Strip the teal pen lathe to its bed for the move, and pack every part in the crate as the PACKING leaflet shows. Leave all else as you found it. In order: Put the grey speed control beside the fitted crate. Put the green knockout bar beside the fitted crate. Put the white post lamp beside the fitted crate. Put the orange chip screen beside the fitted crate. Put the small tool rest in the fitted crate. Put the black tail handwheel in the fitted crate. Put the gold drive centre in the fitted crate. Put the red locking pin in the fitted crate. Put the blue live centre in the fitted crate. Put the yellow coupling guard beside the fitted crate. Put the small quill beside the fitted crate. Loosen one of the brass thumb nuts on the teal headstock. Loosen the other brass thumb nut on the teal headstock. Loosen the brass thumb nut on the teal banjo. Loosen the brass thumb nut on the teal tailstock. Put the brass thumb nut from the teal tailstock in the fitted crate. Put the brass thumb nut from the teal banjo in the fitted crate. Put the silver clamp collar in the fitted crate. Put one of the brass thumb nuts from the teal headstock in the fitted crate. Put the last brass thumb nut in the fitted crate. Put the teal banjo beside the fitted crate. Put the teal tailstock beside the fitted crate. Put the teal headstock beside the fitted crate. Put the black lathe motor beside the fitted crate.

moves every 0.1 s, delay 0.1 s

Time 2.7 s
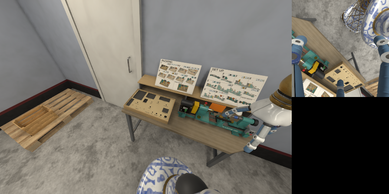C542 R598589300500600500400500506142t500418647i571541647m429541647e553540234 E504542

hold
B502500498
B509499491
B517498482
B526497474
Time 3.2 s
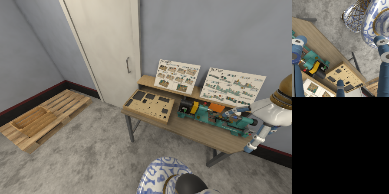C542 R598589300500600500400500506142t500418647i571541647m429541647e553540233 E504542

B533496467
B539495461
B543495457
B546494454
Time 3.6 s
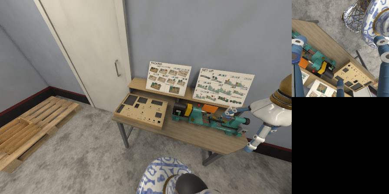C542 R598589300500600500400500506142t500418647i571541647m429541647e553540234 E504542

B548494452
B547494452
B544494456
R500500499 B540494460
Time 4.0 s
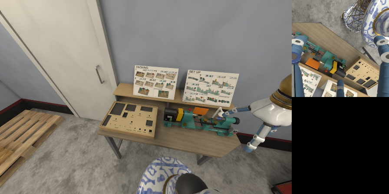C542 R598589300500600500400500506142t500418647i571541647m429541647e553540231 E504542

B535496465
B528497472
B520498480
B511499489
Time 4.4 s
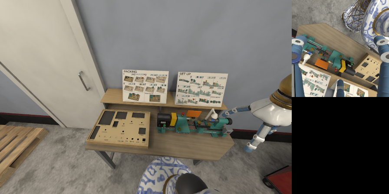C542 R598589300499600500400500506142t500418647i571541647m429541647e553540232 E504542

hold
hold
hold
hold
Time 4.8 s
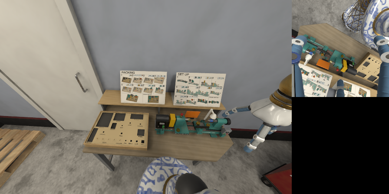C542 R598589300499600500400500506142t500418647i571541647m429541647e553540234 E504542

hold
hold
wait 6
R500499501500501500500
R502497505500504498500
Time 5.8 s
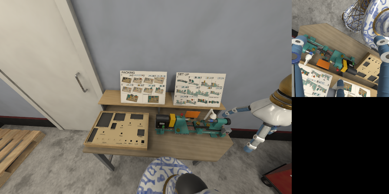C542 R598589300499600500400500507142t500418647i571541647m429541647e553540234 E504542

R505493510500508496500e492495514
R507491517499512494500e488493524
R510490524499516492500e486492533
R514491531500519491500e487492541
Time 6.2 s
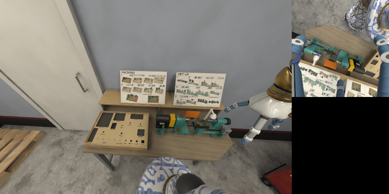C542 R600586305506600498402506520142t500418647i571541647m429541647e550538240 E504542

R519494537500522490500e491494549
R524501543500524490500e497498556
R530510548501525491500e505503561
R537521550501525493500e516509563
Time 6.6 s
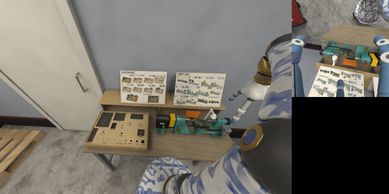C542 R610585322518598494416519551142t500418647i571541647m429541647e547536260 E504542

R543533549502526495500e526515562
R550545544504527497500e537522556
R552554538505526499500e544528548
R554562530506526502500e550533539
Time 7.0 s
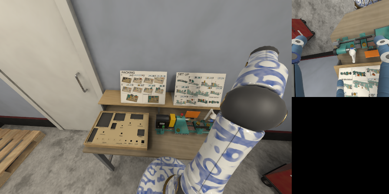C542 R629600341520597488443522579142t500418647i571541647m429541647e557542287 E504542

R553566521508526503500e553536528
R550566512508526504500e552537517
R544562505508524505500e548536509
R538556501508522506500e543534502
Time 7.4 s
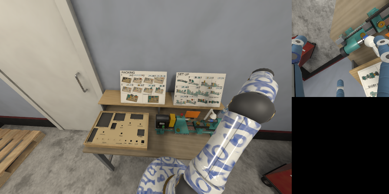C542 R652632349508599491480510597142t500418647i571541647m429541647e585563302 E504542

R531547497508519505500e536529497
R524537495507516504500e527523494
R516526495505511503500e518516495
R510514498503506501500e510509496
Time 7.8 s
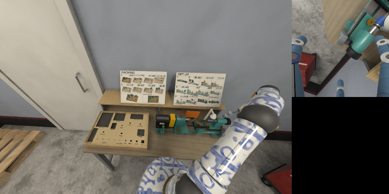C542 R661647348501600498502502600142t500418647i571541647m429541647e595572301 E504542

R504505499
hold
R499500500500500500500
hold
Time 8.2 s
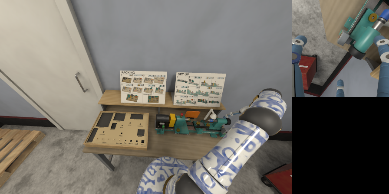C542 R663650348500600500505500600142t500418647i571541647m429541647e598574300 E504542

R500498499t500503500i498499500m502499500
R500490494t500508500i493496500m507496500
R499480489t500512500i490494500m510494500
R498468482t500510500i491495500m509495500
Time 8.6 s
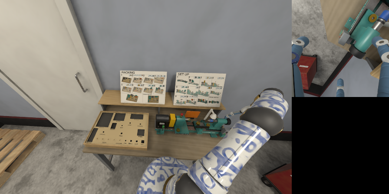C542 R663646346500600500506500600131t500426647i564537647m436537647e597572299 E504542

R498459477t500508500i491495500m509495500
R498454474t500506500i491495500m509495500
R498453473t500505500i491495500m509495500
R498453473t500506500i491495500m509495500
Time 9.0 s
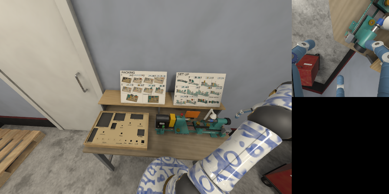C542 R662627335500600500506500600108t500436647i553530647m447530647e593563292 E504542

R498453473t500507500i491495500m509495500
R498454473t500507500i491494500m509494500
R498460475t500508500i490494500m510494500
R498487485t500508500i490494500m510494500
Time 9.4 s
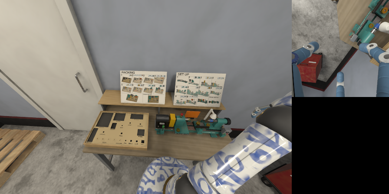C542 R662610325500600501506499600088t500444647i543525647m457525647e591558287 E504542

R499518497t500508500i496498500m504498500
R500539509t500508500i496498500m504498500
R500547516t500510500
R500550520500501500500t500507499i487493497m513493497
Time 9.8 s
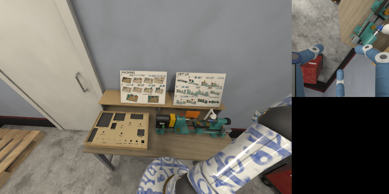C542 R661618325500600500506500600071t500454647i536521647m464521647e590557285 E504542

R501549522t500502500i499499500m501499500
R501548523t500502500i502501500
R501547524t500501500m495503501
R502547525
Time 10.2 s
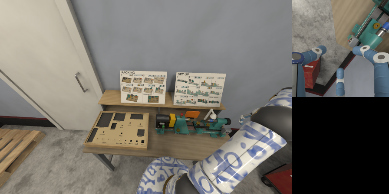C542 R661642336499600500506500600063t500460647i534519647m466519647e594564293 E504542

R502546525
R502542523
R501537519
R501527514
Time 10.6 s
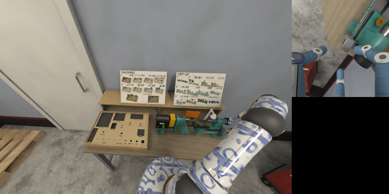C542 R662658344499600499506501600064t500460647i535520647m465520647e598572299 E504542

R501517510
R501508505
R500503501
hold
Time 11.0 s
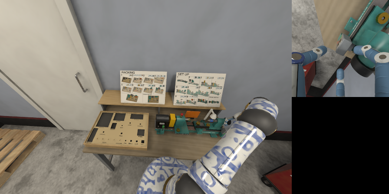C542 R662665348500600500506500600064t500460647i535520647m465520647e600578302 E504542

hold
hold
R495506497500499500500
R491513495501499501500
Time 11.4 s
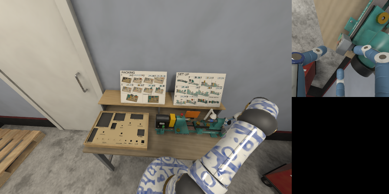C542 R662665348500600500506500600064t500460647i535520647m465520647e600578302 E504542

R492517496501499501500
R495518497
R497516499
R498513500
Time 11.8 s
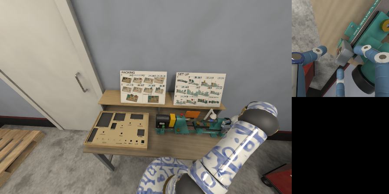C542 R659672346499600501505499600064t500460647i535520647m465520647e600577301 E504542

R499507500
R500502500
hold
Rt500503500i498499500m503498500
R500500500t500505500i496498500m505497500
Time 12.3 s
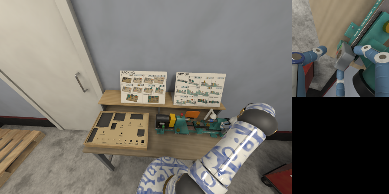C542 R659675346499600501505499600064t500460647i535520647m465520647e600578302 E504542

Rt500505500
Rt500505500i496498500m505497500
Rt500505500i496498500m505497500
Rt500505500i496498500m502499500
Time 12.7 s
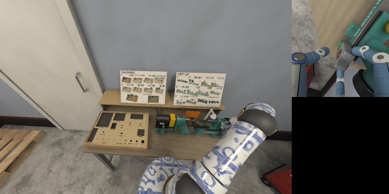C542 R659675346499600501505499600053t500466647i531518647m470517647e600578302 E504542

Rt500505500i500501500m500500499
Rt500505500i500501500
Rt500505500
Rt500505500
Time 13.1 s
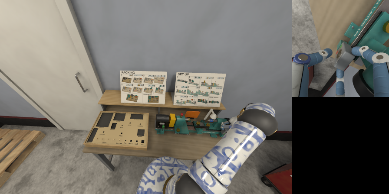C542 R659675346499600501505499600049t500473647i531518647m470517646e600578302 E504542

Rt500505500m500501500
Rt500505500
Rt500505500
Rt500505500
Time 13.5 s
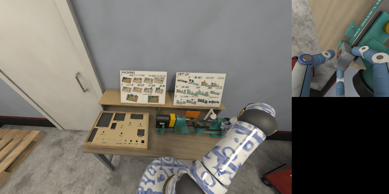C542 R659675346499600501505499600044t500480647i531518647m470517646e600578302 E504542

Rt500505500
Rt500505500
Rt500505500
Rt500505500
